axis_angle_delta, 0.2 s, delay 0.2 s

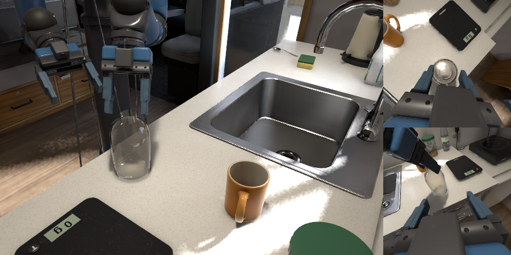R 572 -16 1067, 76 41 -50, 47 -88 0, 94. L 678 97 1073, 49 -10 -86, -19 -98 0, 63. Camera 1235 123 1383, -82 17 -54, 17 98 4

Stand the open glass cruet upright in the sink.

right position: 0.0 0.0 0.0
left position: 0.1 0.0 -0.6; gripper: 2.3
